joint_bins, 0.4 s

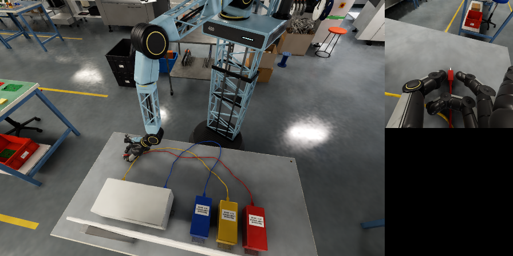R joints 12 96 9 75 43 -49 73, 821 -210 825, 53 -56 -63, -72 -69 0, 20, tips 0 -17 176, 30 127 155, 0 26 178, -30 -25 119. Torso joints 895. Base. Camera 947 441 1712, -48 -40 -78, -62 78 -2

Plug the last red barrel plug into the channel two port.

128 129 128 126 128 128 128 32 128 128 128 128 128 128 128 128 128 128 128 128 128 128 128 128
